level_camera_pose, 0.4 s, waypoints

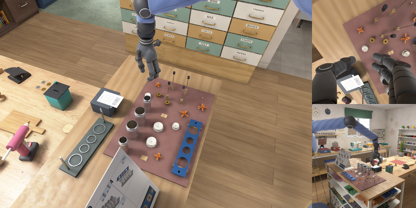R -31 726 793, 0 100 0, 64 0 -77, 46, tips 0 -35 177, 15 33 178, -15 33 178. Base. Camera 909, 2 77 63, 100 -2 0
R492681448500600500564500423046t500500500i500500500m500500500 B500500500

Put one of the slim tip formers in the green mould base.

R493718448499600500564501423046
